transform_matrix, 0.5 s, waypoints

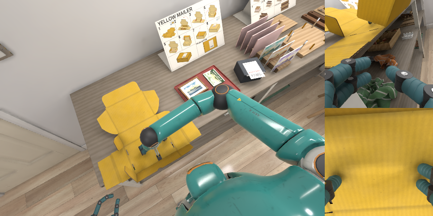R 404 78 820, 16 1 -99, 1 100 2, 100, tips 0 -59 146, 12 58 146, -12 58 147. L 285 357 782, 49 -86 -15, -83 -40 -39, 19, tips 0 18 145, 12 -19 146, -12 -17 147. Base. Camera 158 70 1609, 45 -15 -88, -48 -87 -11
right matrix: -0.986 0.014 0.164 0.404 0.016 1.000 0.014 0.078 -0.164 0.016 -0.986 0.820; gripper: 0.100; thumb: 0.000 -0.059 0.146; index: 0.012 0.058 0.146; middle: -0.012 0.058 0.147
left matrix: -0.278 -0.828 0.487 0.285 -0.314 -0.400 -0.861 0.357 0.908 -0.392 -0.149 0.782; gripper: 0.019; thumb: 0.000 0.018 0.145; index: 0.012 -0.019 0.146; middle: -0.012 -0.017 0.147
base: 0.000 0.000 0.000

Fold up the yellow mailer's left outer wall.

right matrix: -0.987 0.013 0.162 0.404 0.008 1.000 -0.030 0.075 -0.163 -0.029 -0.986 0.810; gripper: 0.085; index: 0.012 0.050 0.149
left matrix: -0.265 -0.838 0.477 0.331 -0.338 -0.382 -0.860 0.344 0.903 -0.389 -0.182 0.820; gripper: 0.009; thumb: 0.000 0.016 0.145; index: 0.012 -0.015 0.146; middle: -0.012 -0.015 0.146
